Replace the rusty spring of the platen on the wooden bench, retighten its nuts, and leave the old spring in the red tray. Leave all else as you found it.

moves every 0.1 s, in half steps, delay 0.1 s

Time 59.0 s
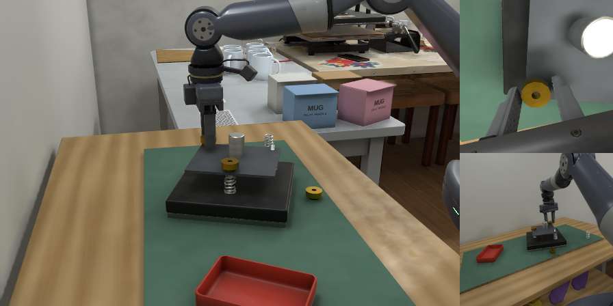C522 R488586478500600500520500402040e571509477

R502498502500500500460
hold
hold
hold
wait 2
R502498500500474500500
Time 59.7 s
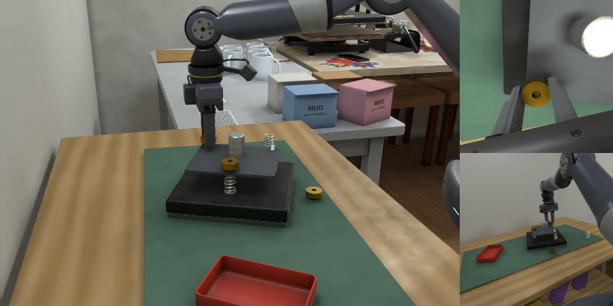C522 R488586478500600500519500402031e571510477

R502498500500430500500
R502498500500400500500
R502498500500390500500
R502498500498390500500
R502498500498388500500
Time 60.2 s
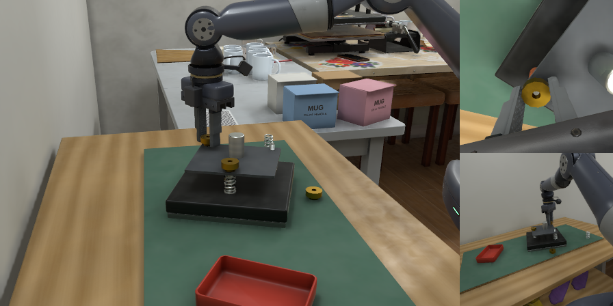C522 R488586478500600500581500442031e571509477

R502500500500388498500
R502500500498388498500
R502500500498388498500
R502500500498388498500
R502500500500390498500
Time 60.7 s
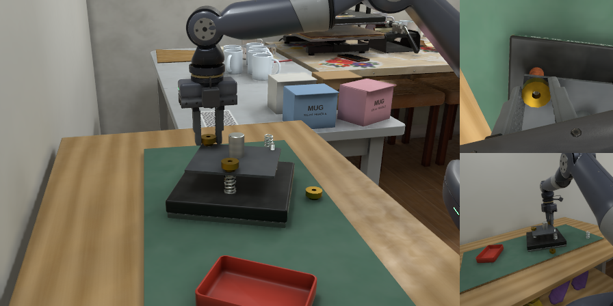C522 R488586478499600500591501541031e571509477

R502500500500388496500
R502500500500388496500
R502500500500386496500
R502500500500386498500
R502500500502388498500
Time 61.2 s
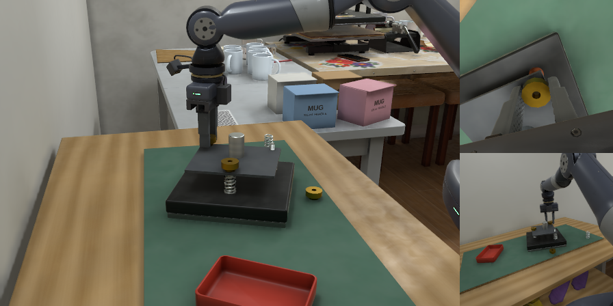C522 R488586478499600499509501600031e571509477

R502500500502390498500
R502500500502388498500
R502500500502390498500
R502500500500386498500
R502500500500388500500
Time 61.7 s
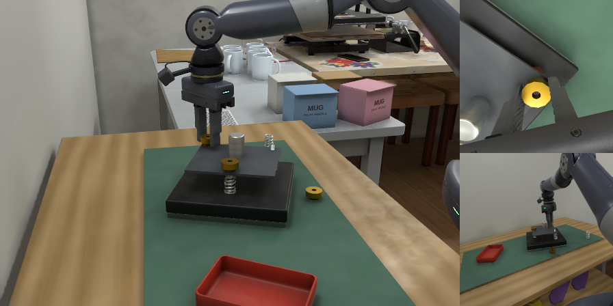C522 R488585478500600500419500558031e571509477

R502500500500388500500
R502500500500386498500
R502500500500388498500
R502500500500390498500
R502500500500390498500
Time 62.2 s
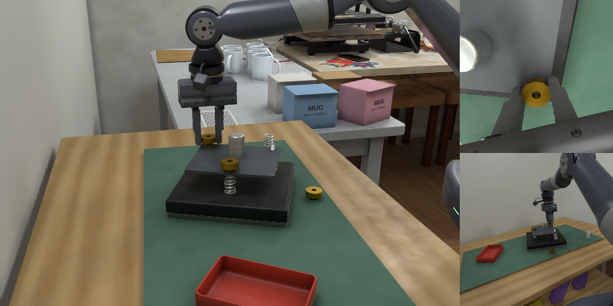C522 R488585478499600500409499458031e571509477

R502500500500388498500
R502500500500386498500
R502502500500414498500
R502502500500458498500
hold
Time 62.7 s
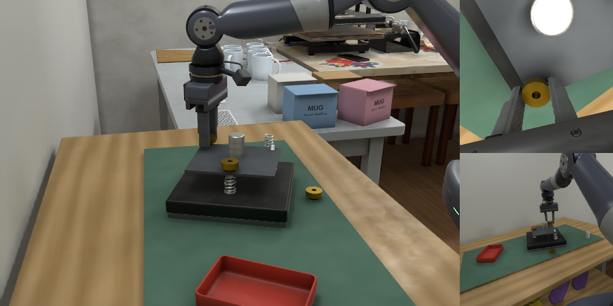C522 R488585478499600500476500403031e571509477

hold
R504500500500500498510
R504500500500508498508
R502498502502548500500
R502496502502588500500
